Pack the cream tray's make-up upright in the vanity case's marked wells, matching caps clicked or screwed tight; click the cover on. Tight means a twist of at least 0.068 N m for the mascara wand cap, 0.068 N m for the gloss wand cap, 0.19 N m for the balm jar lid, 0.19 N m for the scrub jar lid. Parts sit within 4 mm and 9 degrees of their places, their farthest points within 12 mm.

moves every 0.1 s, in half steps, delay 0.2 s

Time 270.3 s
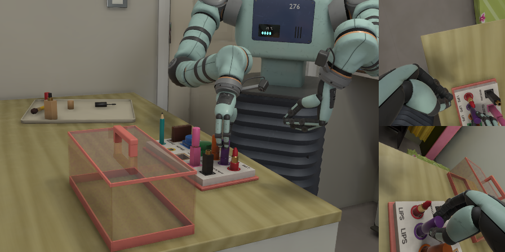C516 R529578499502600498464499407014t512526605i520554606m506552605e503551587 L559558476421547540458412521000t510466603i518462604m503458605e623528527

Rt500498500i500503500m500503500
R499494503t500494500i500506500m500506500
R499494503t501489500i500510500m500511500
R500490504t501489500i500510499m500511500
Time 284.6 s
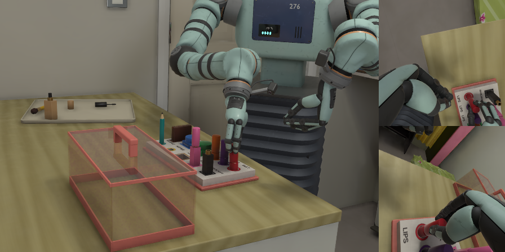C516 R534579490502600498472498404011t516528604i514551605m505551604e504542579 L559558476421547540458412521000t510466603i518461604m503458605e623527527

R499524503
R498524505t502534482m498485493
R497524503
hold
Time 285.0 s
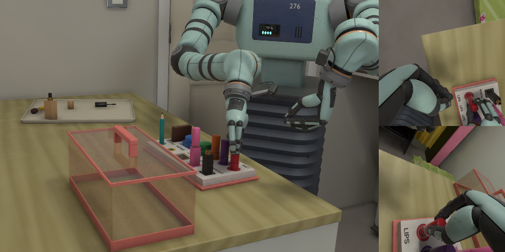C516 R535579490501600497472498404011t516527604i516549605m508551604e505542579 L559558477421547540458412521000t510466603i518461604m503458605e623527527

Li500499500
hold
R496512506t500529487i502486495m498489496
R496496506t499523491i503489496m499492497
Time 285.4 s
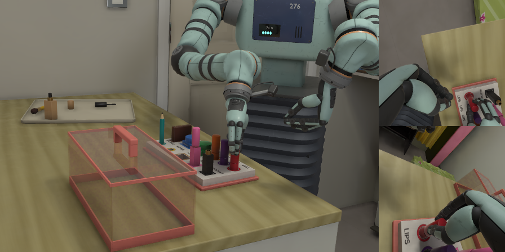C516 R535580490502600497472498404010t517527604i515549604m506550603e505542579 L559558477421547540458412521000t510466603i518462604m503458605e623527527

R497486503t498519493i503491497m499494498
R499482503t498515495i501492498m500495498
R501482504t498511497i499495499m500496499
Rt499507498i499496499m500497499
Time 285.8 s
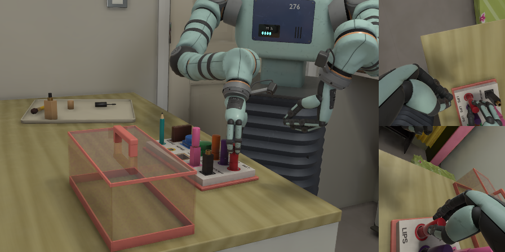C516 R534578490502600498472499404011t515527604i520549605m505552605e504542579 L559559476421547540458412520000t510466603i518462604m503458605e623527527

Rm500496498
Rt501507498m500496498
R499496503i499497498
Rt501507498i499497499m500497499
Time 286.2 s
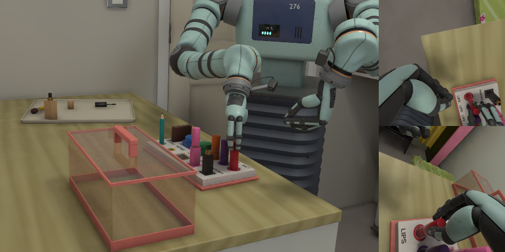C516 R534577490501600498472499404012t515526604i520549605m505553605e504542579 L559558476421547540458412521000t510466603i518462604m503458605e623528527

hold
Ri500497499
R501500504t501506499
R501508502
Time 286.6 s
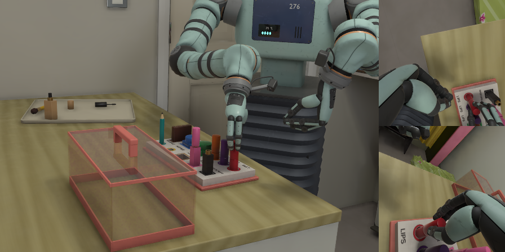C516 R534577490501600498472499404013t515526604i519550605m505553605e504542579 L559558476421547540458412521000t510466603i518462604m503458605e623528527

R499512503
hold
hold
Rt500506498m500498499
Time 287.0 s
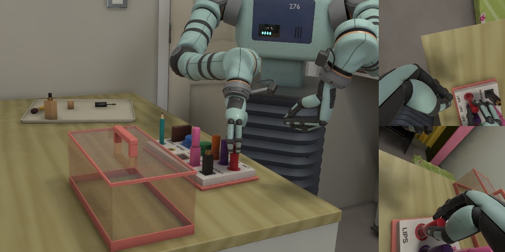C516 R534579490502600498472499404013t516526605i520550605m505552605e504543579 L559558476421547540458412521000t510466603i518462604m503458605e623528527

R501496502t500503500i500499500m500499500
Rt500499500i500501500m500501500
R501494504t500499500i500501500
R500494504t500498500i500502500m500502500 Li501498500
R499494503t500498500i500502500m500502500
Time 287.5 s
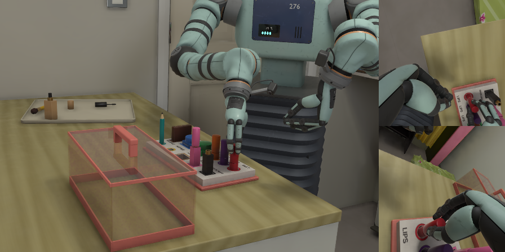C516 R534579490501600498472499404015t516525605i520551605m505553605e504542579 L559558476421547540458412521000t510466603i518462604m503458605e623528527

Rt500496500i500504500m500504500
R501490502t499491500i500510500m500509500
R500472504t498487499i500515500m500514500
R497452508t498489499i500513500m500511500e489484494 Li500498500
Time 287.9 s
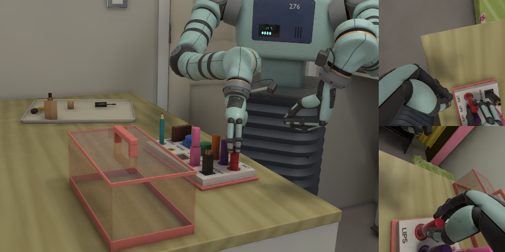C516 R534578490501600498472499404021t516521605i520554605m505557605e504542579 L559558476421547540458412521000t510466603i519462604m503458605e623528527

R479436519t498494499e474484499
R460428535500502500500e459492512
R439452554500504500500t499499500e448506531
R425480566
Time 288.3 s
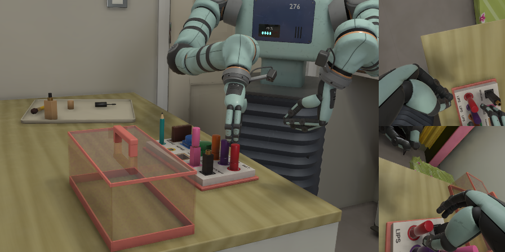C516 R531567493501600498471499404046t514510604i520568605m506569605e498540580 L559558476421547540458412521000t510466603i518462604m503458605e623528527

R418494571502504499500
R416500571502506499500
R416502571
R419502573503504501500
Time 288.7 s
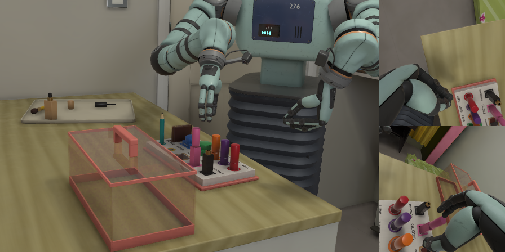C516 R515563507502600498469498405047t513509604i520569605m506569605e485545593 L559558476421547540458412521000t510466603i518462604m503458605e623527527

R419502573503504501500
R416502571501504502500
R416502571501506502500
R419502573
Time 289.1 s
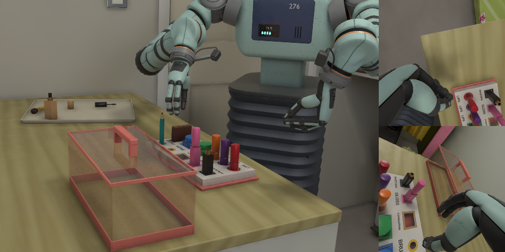C516 R496564522501600498466499406047t513509604i520569605m506569605e472546611 L559558476421547540458412521000t510466603i518462604m503458605e623527527

R420500570502504499500
R420500570502504499500
R420500570503504501500
R420500570501506502500
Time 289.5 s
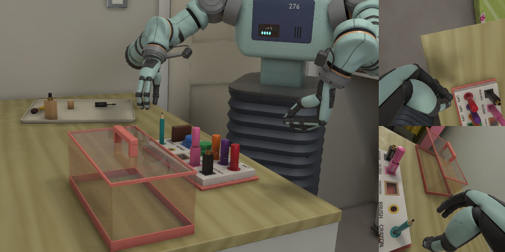C516 R478564537501600498463499407047t513509604i520569605m506569605e463543630 L559558476421547540458412521000t510466603i518462604m503458605e623527527

R420500570
R420500570503504501500
R422500569503506501500e498482567
R422500569e503486563
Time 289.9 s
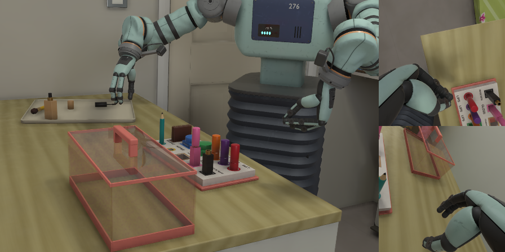C516 R459565552501600499460499408047t513509604i520569605m506569605e459537649 L559558476421547540458412521000t510466603i518462604m503458605e623527527

R420500570500504500500e506484560
R420500570501506502500e508484553
R422500569e508488542
R422500569503504501500
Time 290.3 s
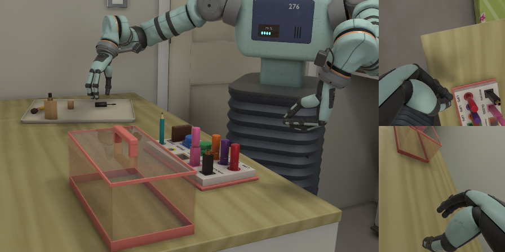C516 R440566567501600499457499410047t513509604i520569605m506569605e461533663 L559558476421547540458412521000t510466603i518462604m503458605e623527527

R422500569503506501500
R422500569
R422500569501504502500
R423500571501506502500e506504509
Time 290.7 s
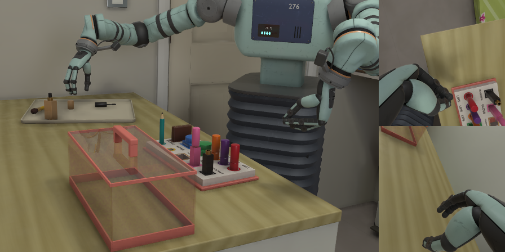C516 R422566582501600500454500411047t513509604i520569605m506569605e462531671 L559558476421547540458412521000t510466603i518461604m503458605e623527527

R424500568
R429500564501504502500
R442506550
R462512534503502501500
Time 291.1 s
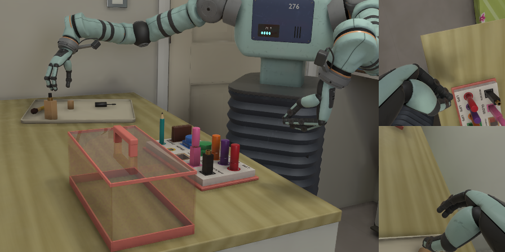C516 R404567597501600499452500412047t513509604i520569605m506569605e463531672 L559558476421547540458412521000t510466603i518461604m503458605e623527527

R483508517
hold
R503496501500502500500
Li500499500
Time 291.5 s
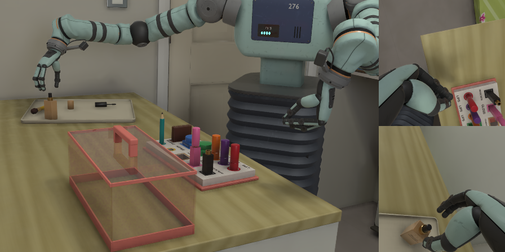C516 R396569603500600500451500413047t513509604i520569605m506569605e462531671 L559558476421547540458412521000t510466603i518461604m503458605e623527527

R504498500t500504500i500497500m500497500
R504516500t500506500i500495500m500495500
R504534500501502502500i500495500m500495500
R504544500t500504500i500495500m500495500
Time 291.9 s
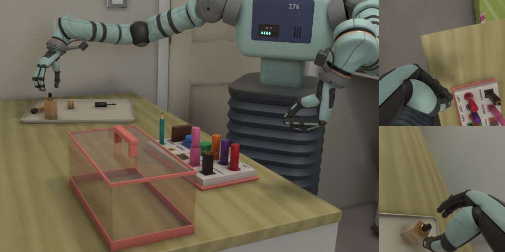C516 R397570603500600500450500413044t513511604i520567605m505568605e463532671 L559558476421547540458412521000t510466603i518462604m503458605e623527527

R506546500498502501500t499504500i500495500m500495500
R504536500i500495500m500495500
R503520501t500504500i500495500m500495500
R503508501t500504500i500495500m500495500
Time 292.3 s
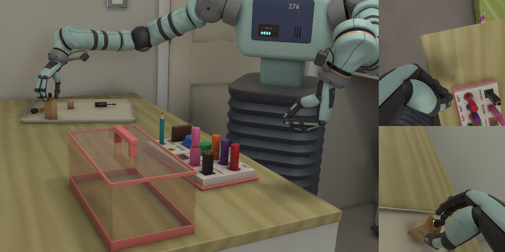C516 R397580603500600500449500414032t513516604i520561605m505561605e465537669 L559558476421547540458412521000t510466603i518462604m503458605e623527527

Rt500504500i500495500m500495500
Rt500504500i500495500m500495500
Rt500504500i500495500m500495500
Rt500501500i500499500m500499500
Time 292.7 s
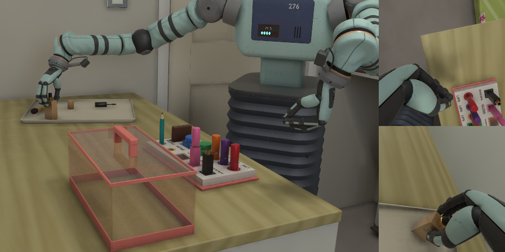C516 R397583603500600500449500414023t513520604i520555605m505555605e465538669 L559558476421547540458412521000t510466603i518462604m503458605e623527527

Rt500506499i499498499m500498499
R504496500t501511497i499497498m500497498
hold
Rt501511498i500495499m500495498
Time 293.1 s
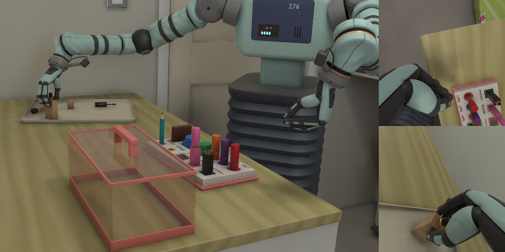C516 R397583603500600500449500414021t513521605i520554605m506554605e465538669 L559558476421547540458412521000t510466603i518462604m503458605e623527527

R504494500i499494499m499494498
Rt501509498
hold
R504482499
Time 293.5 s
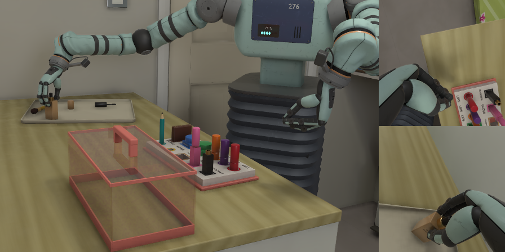C516 R397583603500600500449500414020t513522605i520554605m505554605e465538669 L559558476421547540458412521000t510466603i518462604m503458605e623527527

R506458498 Li501498500
R521446483500502500500
R549450460500506500500
R569464441500510500500e499494503
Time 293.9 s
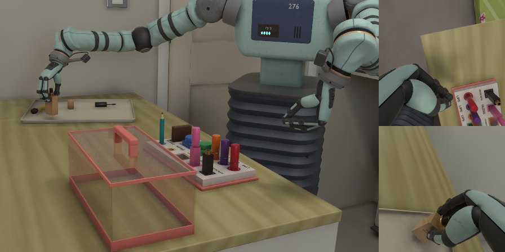C516 R399576601500600500448500415020t513521605i520554605m505554605e464534671 L559558476421547540458412521000t510466603i518462604m503458605e623527527

R578478431500510500500e499504492
R581488427500510500500e495506483
R581492427499512498500t500511498i500495499m500496499e492510473 Li500498500
R580492430499512498500e491512465
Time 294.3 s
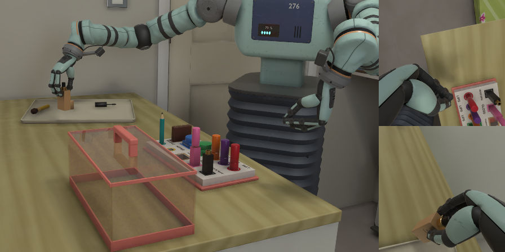C516 R416571587499600500442500419020t513521605i520554605m505554605e464534670 L559558476421547540458412521000t510466603i519462604m503458605e623527527

R582492429499510498500e491514454
R581490427497510499500e492518445
R581490427498512501500e492522436
R582490429500512500500e495524427
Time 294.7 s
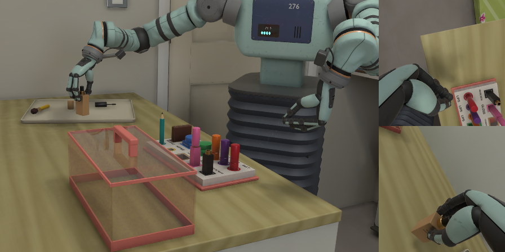C516 R433570571500600500435500424020t512522605i520554606m505554606e462537661 L559558476421547540458412521000t510466603i518462604m503458605e623527527

R582490429499510498500e500526418
R581492427499510498500e508528411
R581492427499512498500
R582490429499512498500
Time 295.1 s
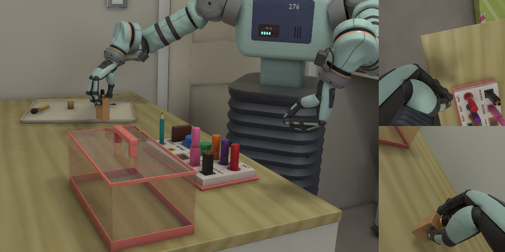C516 R451569555500600500428500430020t512522605i520554606m505554606e462543644 L559558476421547540458412521000t510466603i518462604m503458605e623527527

R582490429500510500500
R582490429498510501500
R582492429497510499500
R582492429499510498500
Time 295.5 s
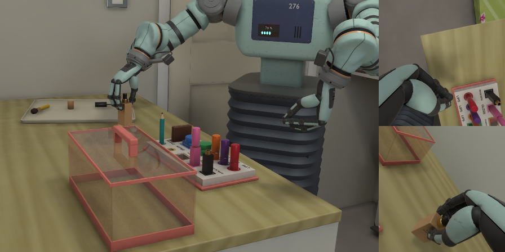C516 R469568539500600500422500437020t512522605i520554606m505554606e469548622 L559558476421547540458412521000t510466603i518462604m503458605e623527527

R582492429500510500500
R582492429500512500500
R580490430500512500500
R579496433498510501500
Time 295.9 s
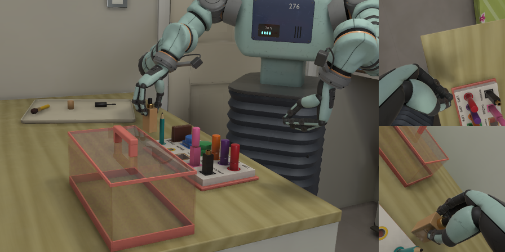C516 R487567523500600501417500444020t512522605i520554606m505554606e483551602 L559558476421547540458412521000t510466603i518462604m503458605e623527527

R576510436498510501500e557478432
R558524451497508499500
R531538475
R510536492
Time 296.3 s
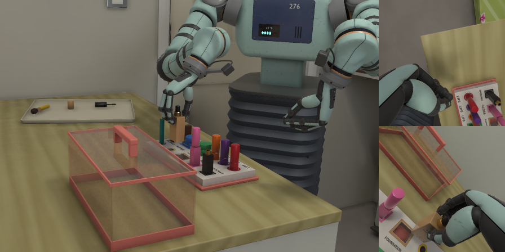C516 R503570509500600500413500450020t512522605i520554606m505554606e496547587 L559558476421547540458412521000t510466603i518462604m503458605e623527527

R500516500
R499502503500500500500
R500498504
hold
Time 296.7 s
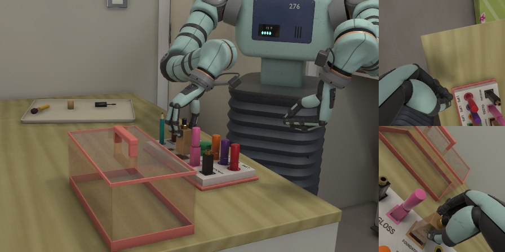C516 R504575507500600500413500451020t512522605i520554606m505554606e497548587 L559558476421547540458412521000t510466603i518462604m503458605e623527527

hold
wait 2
R500498504
hold
hold
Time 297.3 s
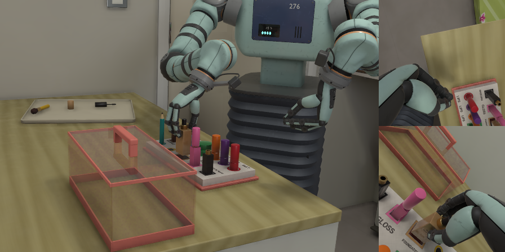C516 R504575507500600500413500451020t512522605i520554606m505554606e497548587 L559558476421547540458412521000t510466603i518461604m503458605e623527527

hold
R500500504498504501500
R498504507496506501500
R500508504
R499510503 Li500499500
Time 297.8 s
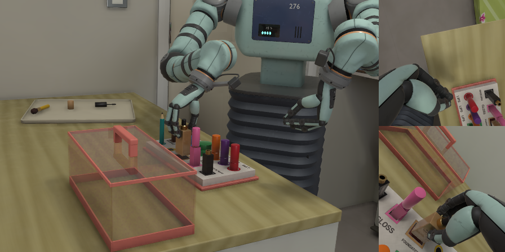C516 R504576508500600499412499452020t512522605i520554606m505554606e497549588 L559558476421547540458412521000t510466603i518461604m503458605e623527527

R501514502
R501516502
R501512502
R501508504
